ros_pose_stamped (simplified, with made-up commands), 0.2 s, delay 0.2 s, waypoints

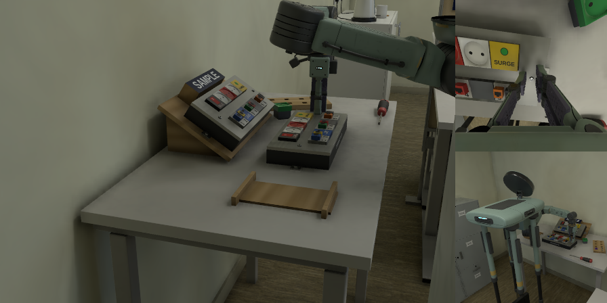R 522 -280 64, 0 0 -100, -2 -100 0, 18. Base. Camera 495 1167 464, 18 -92 -35, -98 -19 -1
pose: {position: {x: 0.5215, y: -0.2797, z: 0.0641}, orientation: {x: -1.000, y: 0.012, z: 0.000, w: 0.001}}
gripper: {position: 0.0176}
base: {forward: 0.0000, left: 0.0000, turn_left: 0.000}

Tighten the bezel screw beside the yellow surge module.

pose: {position: {x: 0.5188, y: -0.2749, z: 0.0618}, orientation: {x: -0.907, y: -0.421, z: 0.000, w: 0.001}}
base: {forward: -0.0006, left: 0.0000, turn_left: 0.000}
